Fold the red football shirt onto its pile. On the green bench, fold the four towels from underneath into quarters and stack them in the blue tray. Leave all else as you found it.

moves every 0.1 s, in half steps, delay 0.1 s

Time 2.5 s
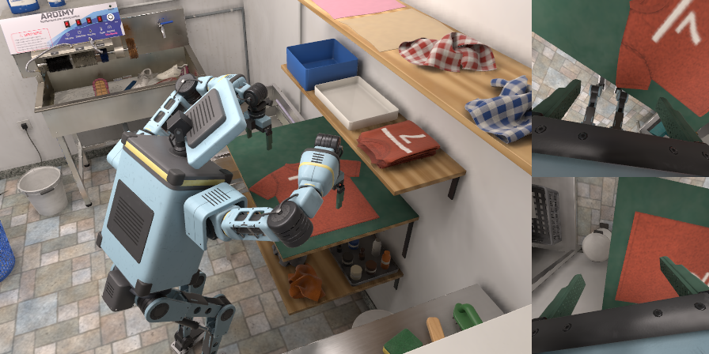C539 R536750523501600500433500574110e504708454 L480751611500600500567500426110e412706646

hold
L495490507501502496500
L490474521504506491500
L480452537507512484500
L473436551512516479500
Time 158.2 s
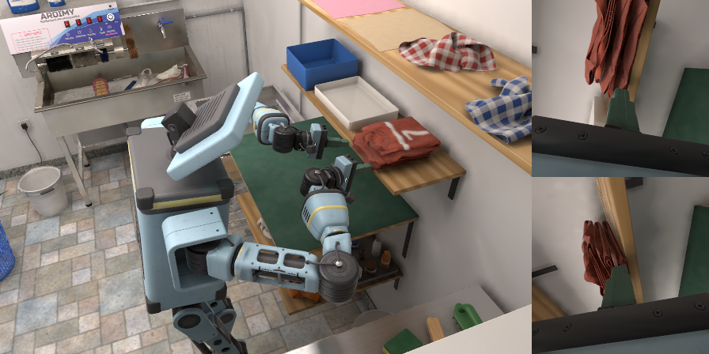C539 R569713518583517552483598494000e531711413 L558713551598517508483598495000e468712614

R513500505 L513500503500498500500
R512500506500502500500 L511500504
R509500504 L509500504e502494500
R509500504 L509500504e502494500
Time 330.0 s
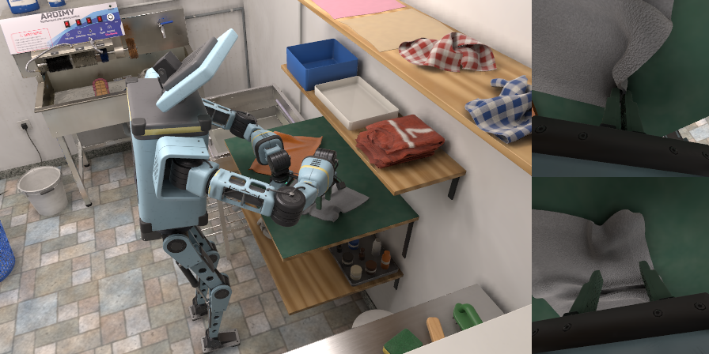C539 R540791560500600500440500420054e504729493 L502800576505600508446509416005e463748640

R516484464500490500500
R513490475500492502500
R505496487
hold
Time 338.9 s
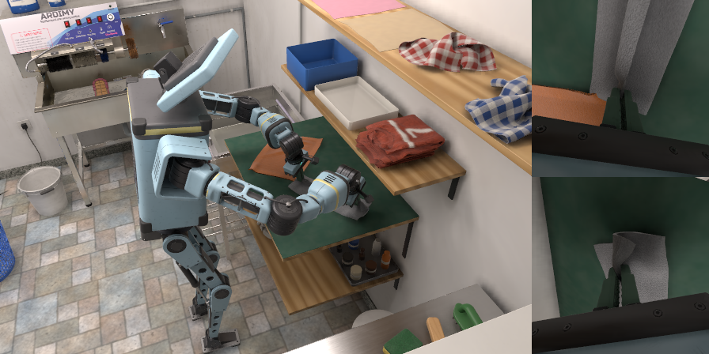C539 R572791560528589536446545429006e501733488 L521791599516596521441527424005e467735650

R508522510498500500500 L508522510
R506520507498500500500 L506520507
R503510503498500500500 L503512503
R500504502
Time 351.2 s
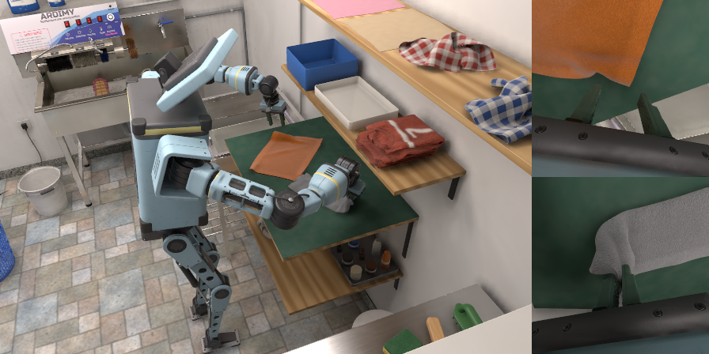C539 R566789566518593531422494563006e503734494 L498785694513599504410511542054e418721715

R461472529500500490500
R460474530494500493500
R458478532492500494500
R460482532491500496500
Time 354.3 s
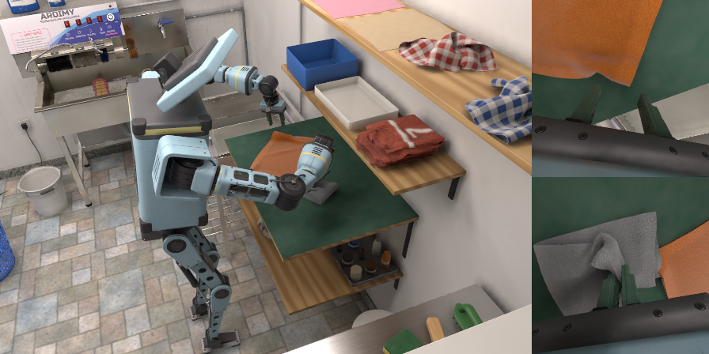C539 R530793595481597515424476560006e505737519 L498785694513599504410511542054e418721715

R495500495
R492500494
R495500495500500500514
R497498497
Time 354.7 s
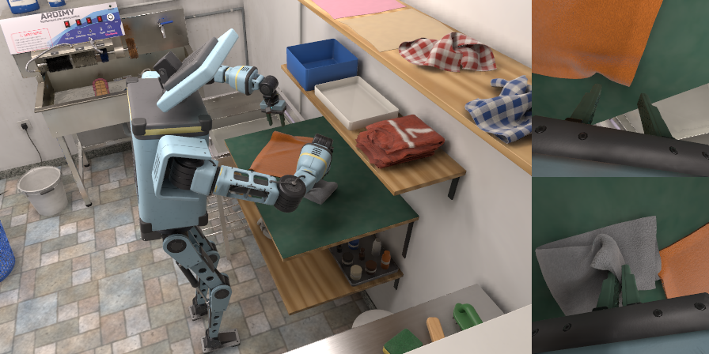C539 R529793594481597515424476560008e505737517 L498785694513599504410511542054e418721715

R500496498500500500522
R502496500
R502496500500500502522
R502496500
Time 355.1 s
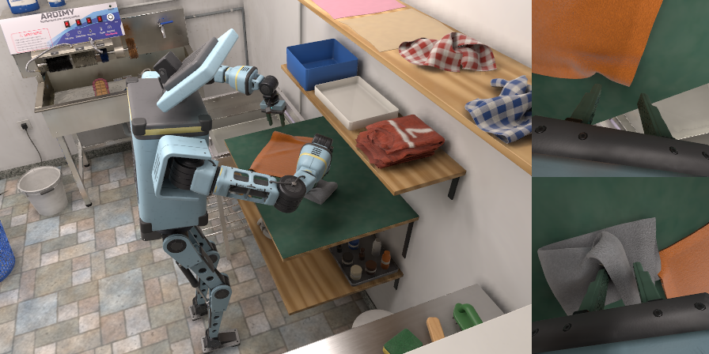C539 R529792594481597515424476560045e505737516 L498785694513599504410511542054e418721715

R502494500500500500518
R500494500
R500496498
hold
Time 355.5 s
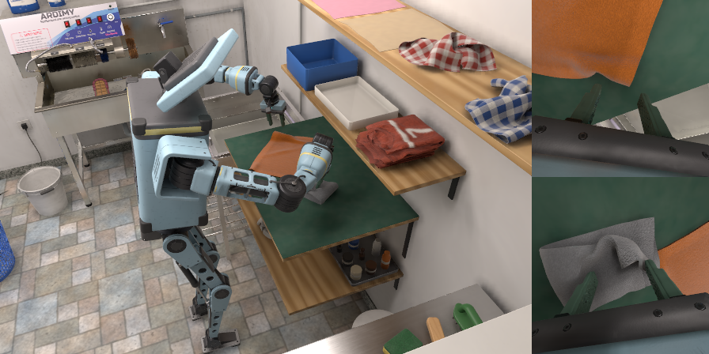C539 R529791594481597515424476560070e505737516 L498785694513599504410511542054e418721715

hold
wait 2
R498500502500496502500
R497500503500494502500
R495500503501490504500
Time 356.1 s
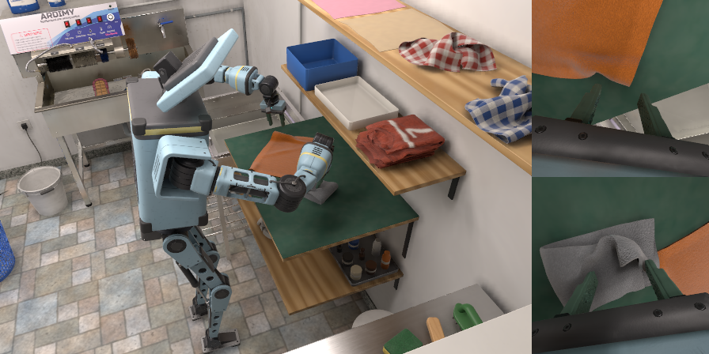C539 R529791594480597515423475559070e505737517 L498785694513599504410511542054e418721715

R491500504501486506500
R491500506499486506500
R489502505499486506500
R486502503501486506500
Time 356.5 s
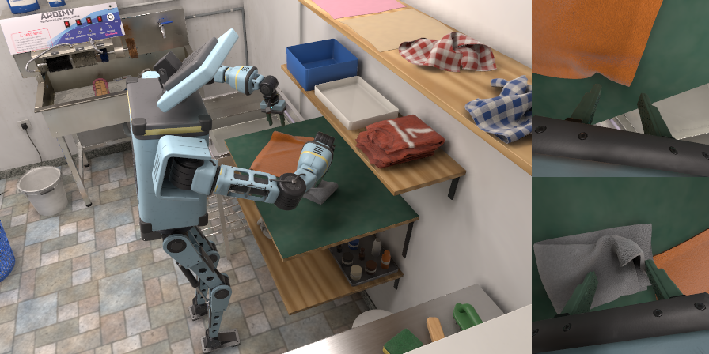C539 R527791595475596513419472552070e505737519 L498785694513599504410511542054e418721715

R482502502501486506500
R475502499499484504500
R469502499499484504500
R465502498501486504500
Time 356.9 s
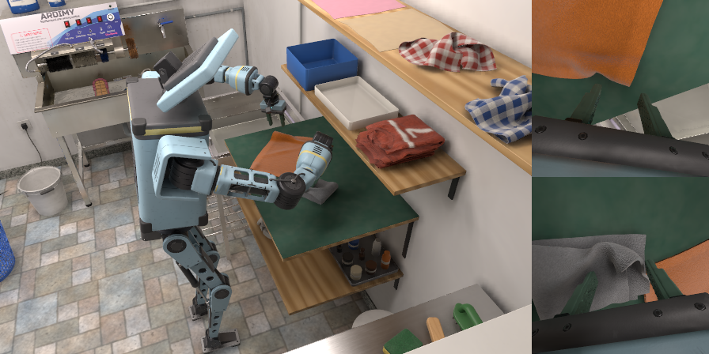C539 R522792595470595510415469542070e505737520 L498785694513599504410511542054e418721715

R463500498501486504500
R463500498499490504500
R461500501498494502500
R459502501
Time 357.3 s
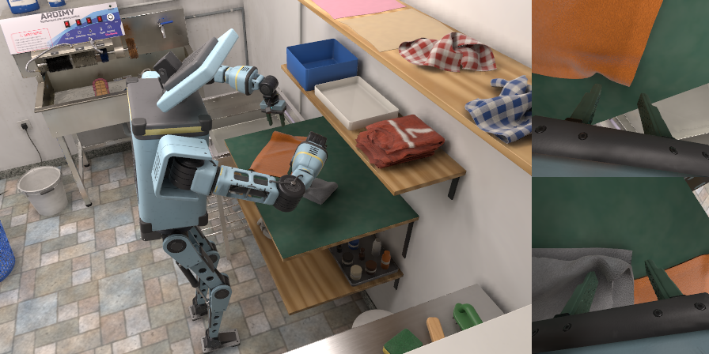C539 R514792594467594507412466534070e505739519 L498785694513599504410511542054e418721715

R462502502
R468500503e500500492
R478500501
R488500501
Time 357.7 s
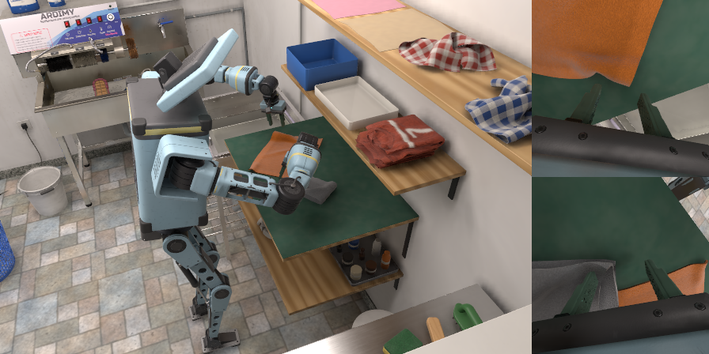C539 R507792595467594507412466534070e504740518 L498785694513599504410511542054e418721715

hold
hold
hold
R498484502500500498500
R493472506501500494496
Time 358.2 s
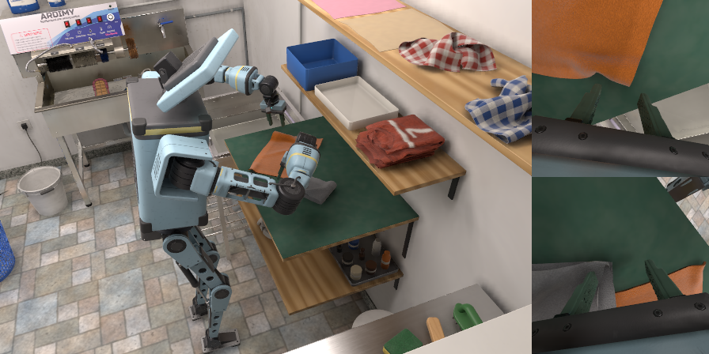C539 R506792595467594507412466534070e504740517 L498785694513599504410511542054e418721715

R480472521500500490500
R467482534501502487497
R459488546503504487500
R458492550503504487497
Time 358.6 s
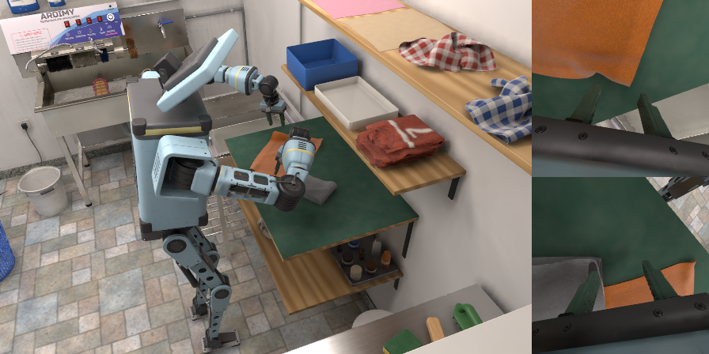C539 R502787599473596508410472534063e505738520 L498785694513599504410511541054e418721715

R457496553503504487500
R455498553503504487500
R453500554503504487500
R453500554503502487496
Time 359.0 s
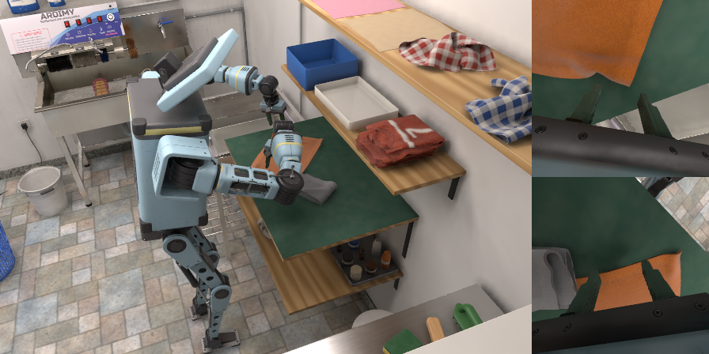C539 R492786611483598510409480537060e504739529 L498785694513599504410511542054e418721715

R453502554502502489500
R453502554500504492500
R452504552500504492500e481494560
R454504549500504492500
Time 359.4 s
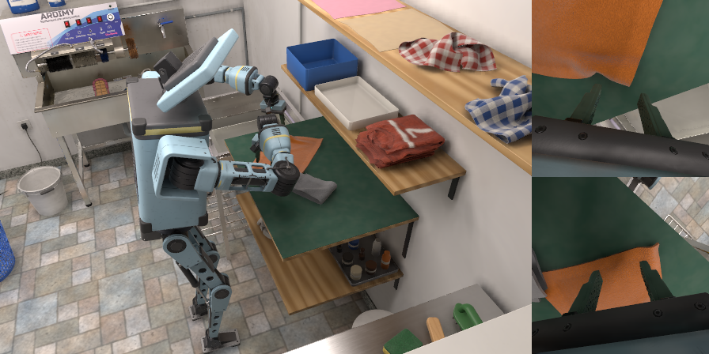C539 R482786622491599512409487539056e501739541 L498785694513599504410511542054e418721715

R462502541501502494500
R472504529499502496497
R487502515500502498497
R497500503
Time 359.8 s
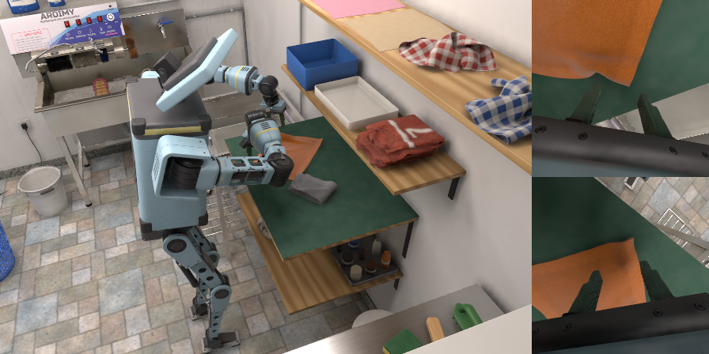C539 R474787631496599511409491541053e497738552 L498785694513599504410510542054e418721715

hold
hold
hold
hold
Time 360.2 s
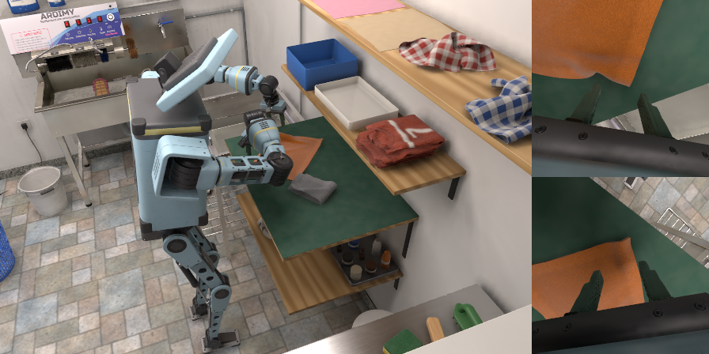C539 R473787632496599512409492541053e496739552 L498785694513599504410511542054e418721715

R498506500498500498500 L499506496498500502500
R496512501495500497500 L498514492499500504503
R494518501493498495500 L497522488497500507500
R494520501492498494500 L497526486495500507500
R494524501490498494500 L495528485495500507500
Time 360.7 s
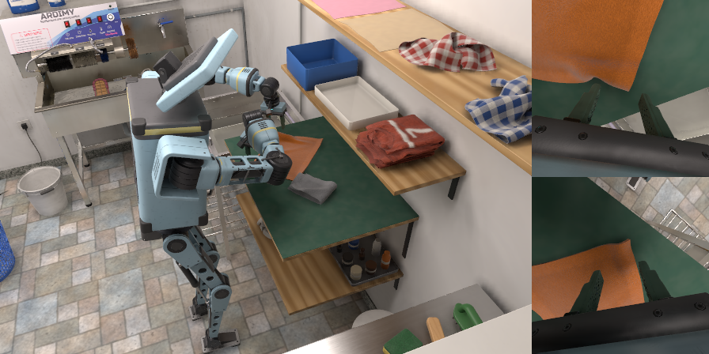C539 R472789632498600508409495541053e495739554 L498787692511599503409508541057e419722714

R494524501491500496500 L495528485495500507503
R494524501491500496500 L497528486495500507500
R494526501490498494500 L497530488497500507500
R496526501 L498530492499500504500
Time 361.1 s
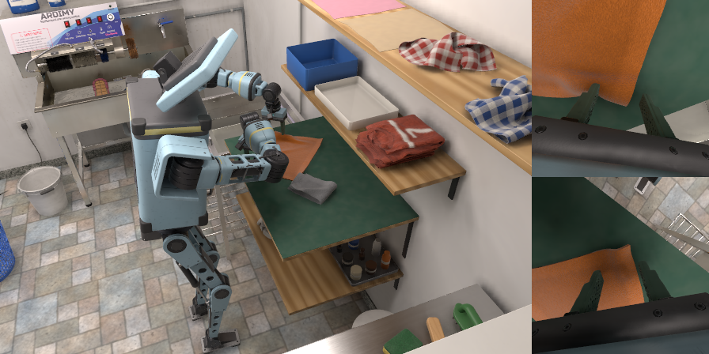C539 R471794632502600501409501540053e493740558 L497794689505600499409505541060e422725713

R498526500 L499530496
R500524500 L500526498
R500518500 L500520500
hold
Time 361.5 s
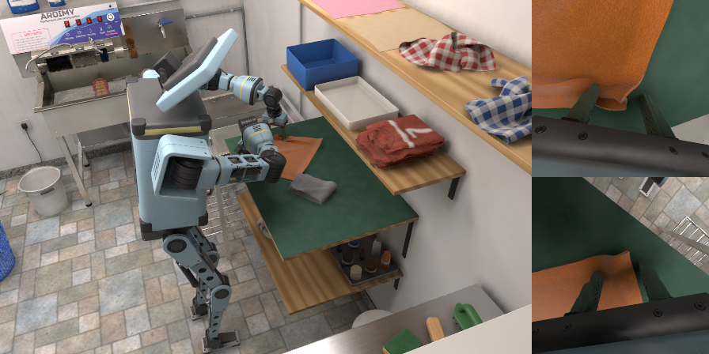C539 R470800632503600499408504540053e491742560 L497799688503600499409504541060e423728711

L497508503
L497508503500500502500
hold
hold
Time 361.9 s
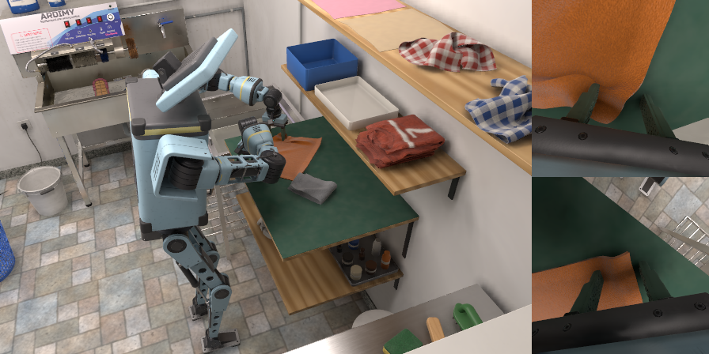C539 R470800632504600499408504540053e490742560 L497800688504600498409504541060e423728711

hold
R502504500500500500496 L500506502500500502494
R506504499498500500490 L502506502500500502489
R508504498 L504506499
R506504499500500500493 L502506502502500502493
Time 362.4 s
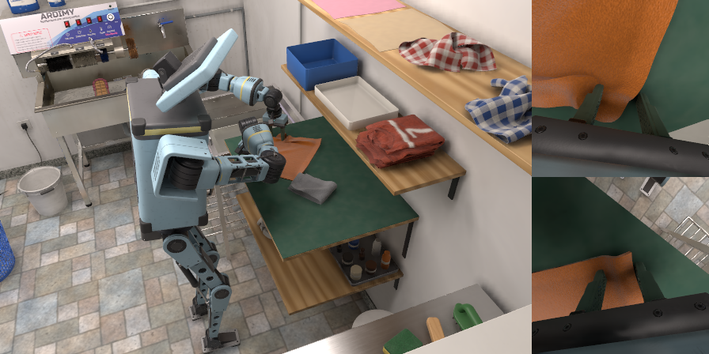C539 R471800632504600498408504539043e491742560 L497800687504600498409505542049e423728711

R509504496 L506506499
R506504499500500500494 L504506499500500502494
R508504498 L506506499
R506502499500500500494 L504506501500500500494
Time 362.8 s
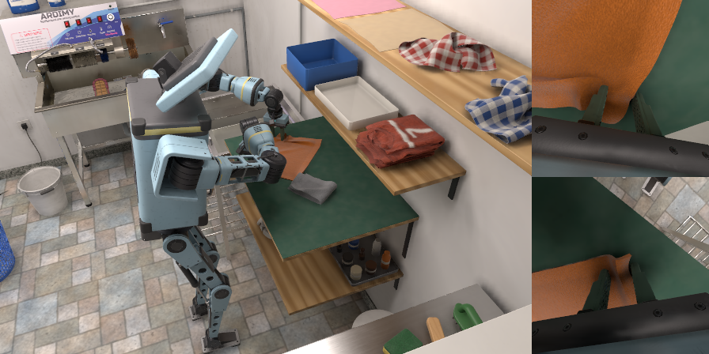C539 R472800632505600498408505539030e491742559 L498800687504600498409505542036e424728711

R507502496 L508506498
R508504498500500498494 L506504499500498500494
R510504498 L508504498
R508502498497502497495 L506506499500500500494
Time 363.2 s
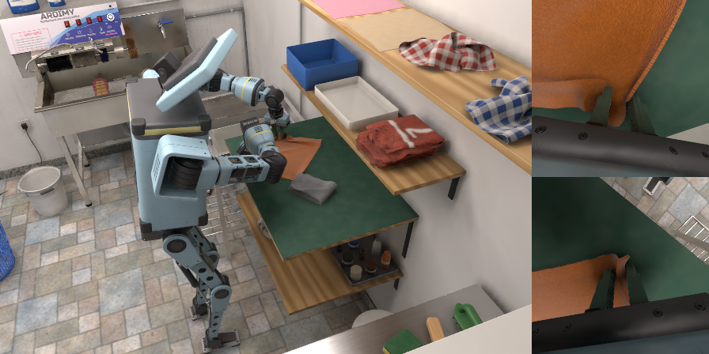C539 R473800631506600498408506539018e491741559 L500800686505600497409506541025e425728710

R509502496 L508504498500500498500
R509502496499500496493 L506504499499500496494
R511502495499500496493 L508504498499500496500
R511504495 L508506498499500496493
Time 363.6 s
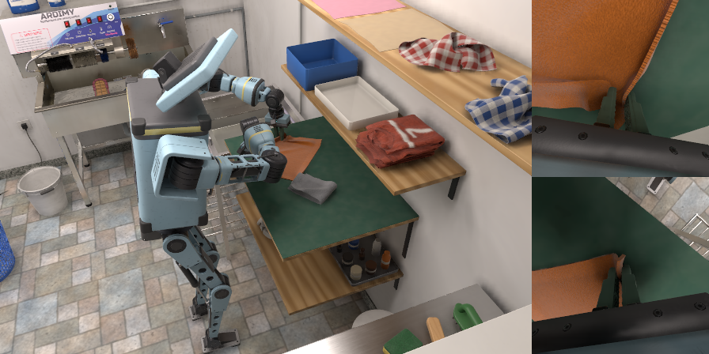C539 R475800630508600497409509540006e492741559 L501800686507600496409508541014e425729710

L512506497500500498493
L510508500
R508504498
hold
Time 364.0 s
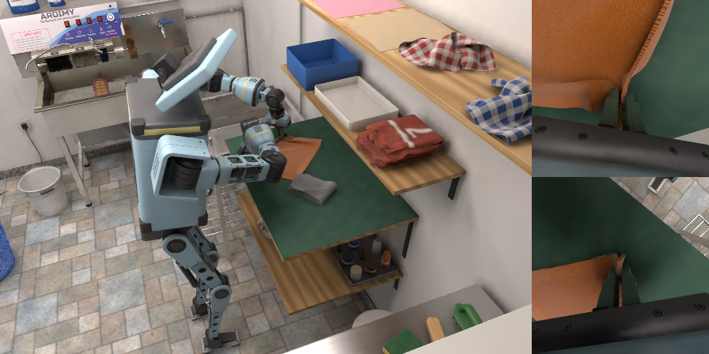C539 R475800630509600497409509540006e492741558 L502800685508600496409509541008e426729710

L506508499
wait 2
R505494497 L504504501500500498500
R503486497 L502498502
R502482500498500498490 L501492504e495488505
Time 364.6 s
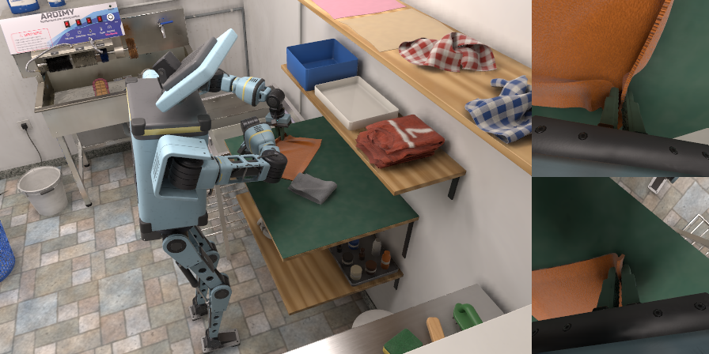C539 R476799630509600496409509540006e492741558 L502799685508600496409509541008e426729710

R498482500 L500488508499500496500
R498488500 L499488515
L498490517
L500494520
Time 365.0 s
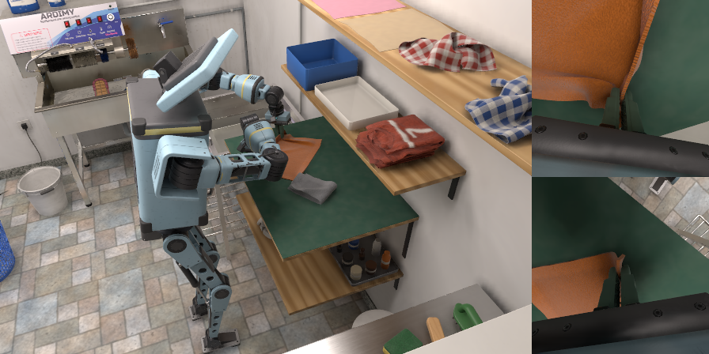C539 R475796630509599496409510540004e493739559 L502797687510599495410511541005e424727711

L503496522
L502498518
L502498516
hold
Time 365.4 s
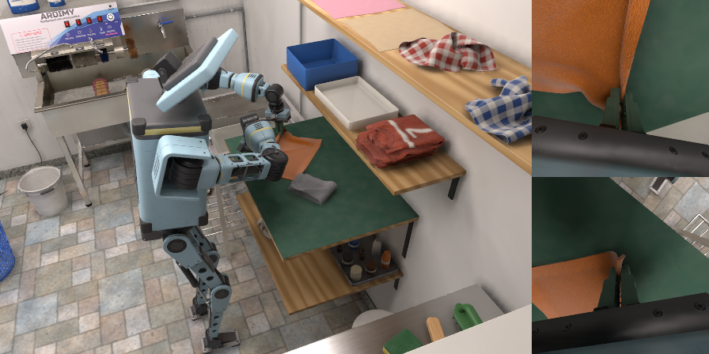C539 R476796630509599496409510540004e493739559 L502796691510599495410511541005e423726712

hold
hold
R501494496497504495500e503488505 L502492500498500492500
R505484495496508491500 L505484495495502485500
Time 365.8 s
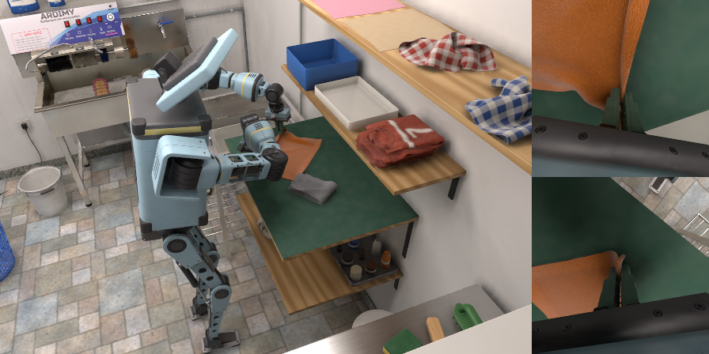C539 R476796630510599496409511540004e493739559 L502796691510599495410512541005e423726712

R507478494494506491500 L507478494492502481500
R509478494494502491500 L513476495492502481500
R515478493494500491500 L521474493492500481500
R520476489494500491500 L524474490491500479500
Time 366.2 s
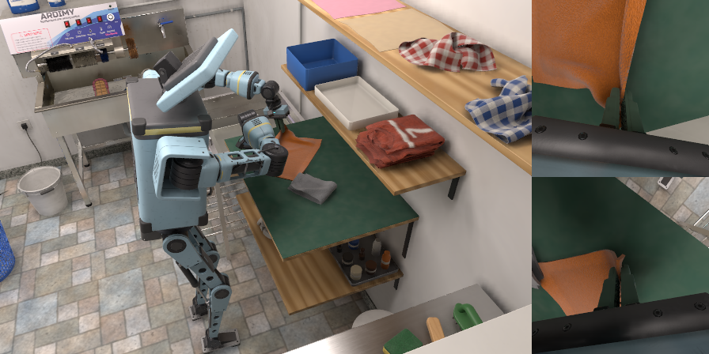C539 R478791629517598493411518542004e493735561 L504791690523597489413526542005e418726714

R524476486494500491500 L528474488491500479500
R528478486496500493500 L532476487491500479500
R531480483497500495500 L539480483491500479500
R535482482497500495500 L543484482492500481500
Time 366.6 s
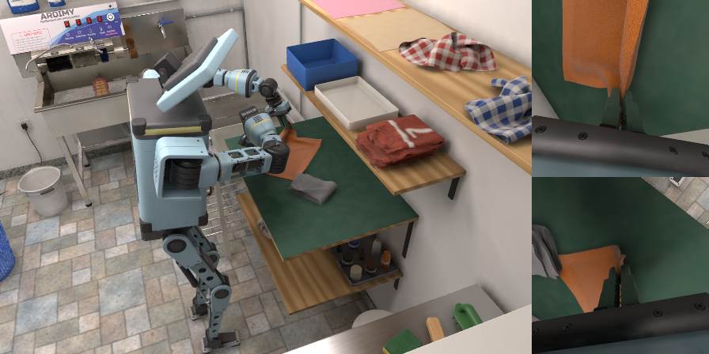C539 R483786627522597490412524541004e495731560 L510786687537591482418541539005e416726715

R537488481 L545488480492500483500
R537494483497502497500 L549490479492500483500
R539498483 L549498479493498489500
R541504481 L547504479
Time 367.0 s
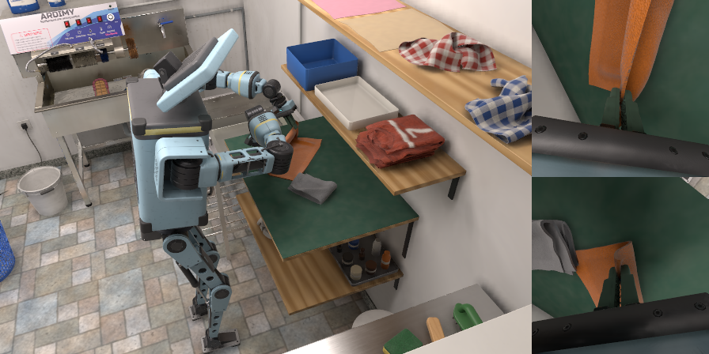C539 R491784623524596489413527542004e498729556 L520784682547585477423552537005e419728713

R539510481 L547510479e542504478
R537514483 L545514480
R533518484 L539518483502500502500
R529522485 L533522484
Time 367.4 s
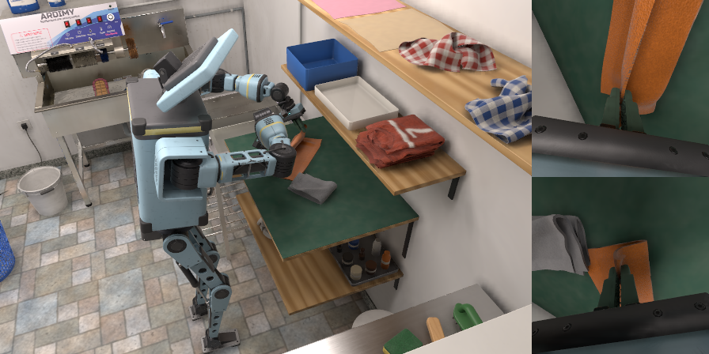C539 R499786620524596488413527542004e500729552 L530786678547585477423553536005e428729708

R524524488 L530524487503500503500
R521524491 L524526490504500507500
R517524492 L521524491504500507500
R513524493 L517524492504500507500
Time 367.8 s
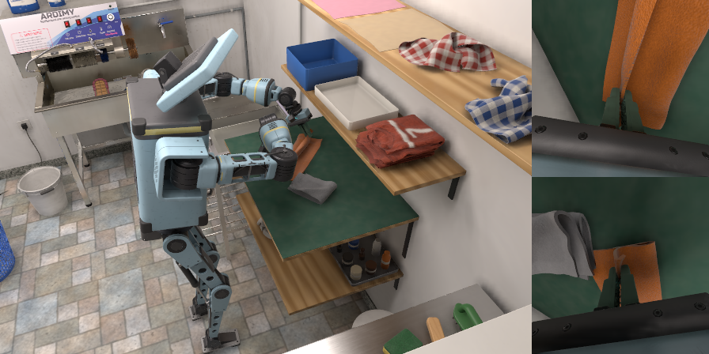C539 R504791618525596488413527542004e501731548 L536791675544587479421549537005e436732703

R511522495 L511524495504500507500
R507518496 L509520496503500505500
R503510497
hold
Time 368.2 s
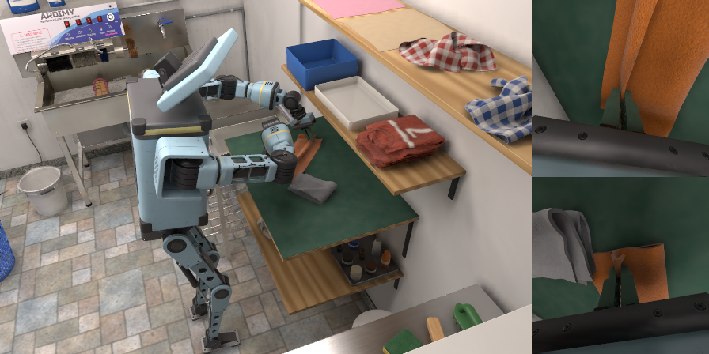C539 R506795617525596488413527542004e501733547 L538796674540590480419544539005e442733698

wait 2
R500502500
hold
R498500500496500493500 L497500503
R496498501493500485500e495488522 L493500504
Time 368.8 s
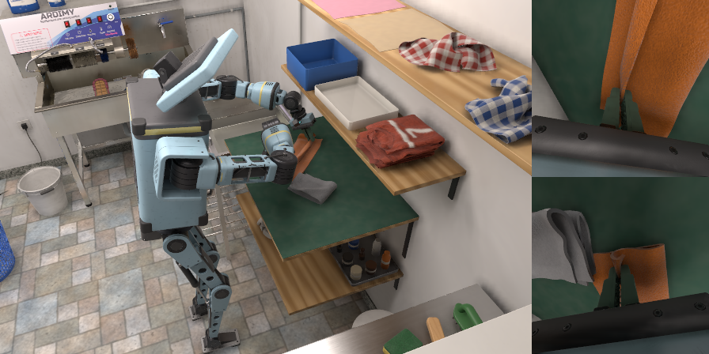C539 R507795617525596488413527542004e501733547 L538796674540590481419544539005e442733698

R493498504489500480500 L489500507
R493498504489500478500 L490500508
R495500503489500478500 L489500507
R496500501491500477514 L491498504500500500513
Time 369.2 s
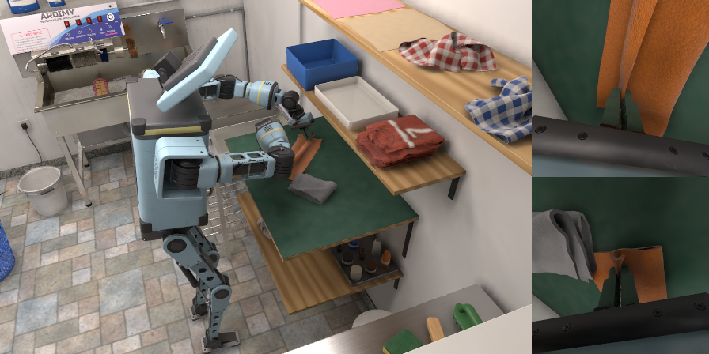C539 R505795617537591482418541539004e499731553 L536796675540590481419544539005e440733699

R498496500495500485500 L493498504
R498494500497500495525 L497496503500500500529
R500492500 L500494500
R500490500500500500522 L502492498500500500540
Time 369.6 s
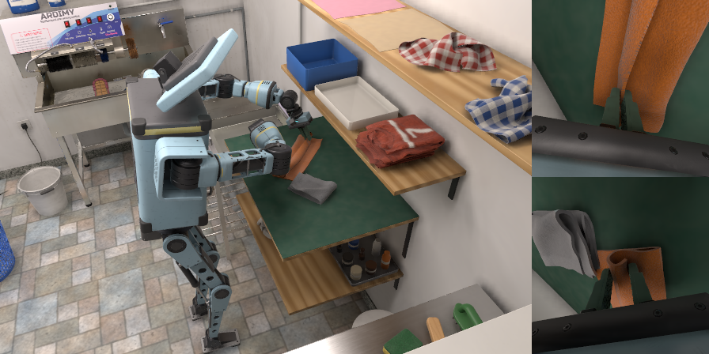C539 R505795617546586478423551537032e497731557 L534795676540590481419544539005e438733701

R500490500 L500492498500500500532
R500490500 L500492500
R500492500 L500494502
hold
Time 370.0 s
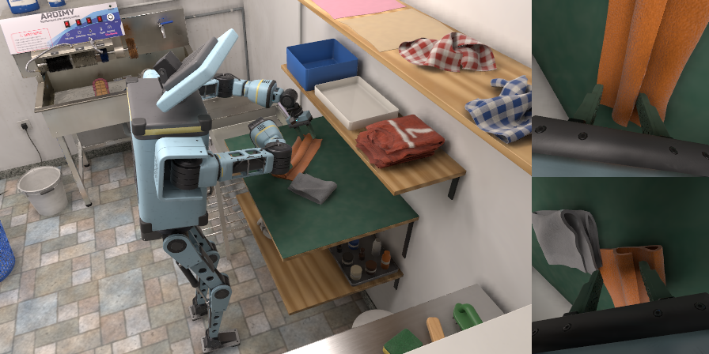C539 R505793617546586478423551537054e497730556 L535794676540590481419544539050e438732701

hold
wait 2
R500504500 L500504498
R502506500 L500506498
R508504498 L505506497
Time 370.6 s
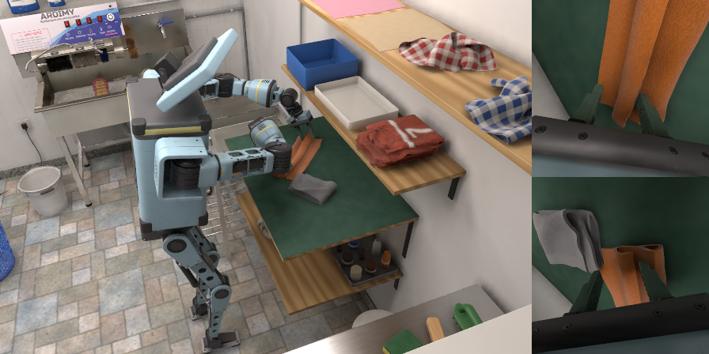C539 R505792617546586478423551537054e497730556 L535793676540590481419544539050e438732701

R513502495 L513502495
R515500493 L519500492
R515500493 L519500492
R517500492 L516500490
